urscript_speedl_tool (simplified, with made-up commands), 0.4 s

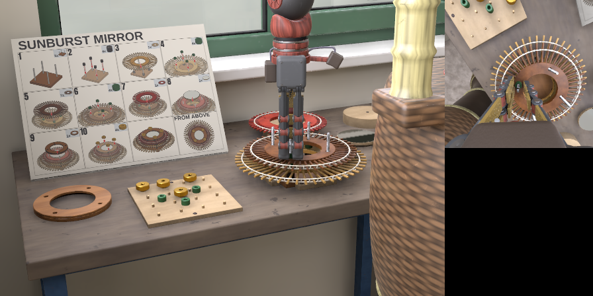R 117 397 1123, 0 100 0, 7 0 100, 22. Camera 474, -1 33 94, 100 3 0

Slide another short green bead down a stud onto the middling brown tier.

speedl(in_tool([0.000, 0.000, -0.043, 0.00, 0.00, 0.00]), a=5)
rq_move(213)
